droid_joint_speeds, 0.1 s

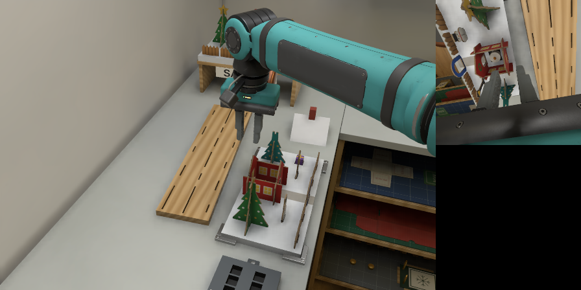R joints 7 -18 112 0 85 52, 470 -50 997, 0 0 -100, 86 51 0, 25. Camera -29 444 1497, 62 -51 -60, -64 -77 -1

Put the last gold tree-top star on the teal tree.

[0.19, 0.32, -0.15, -0.04, -0.20, -0.29, 0.77]
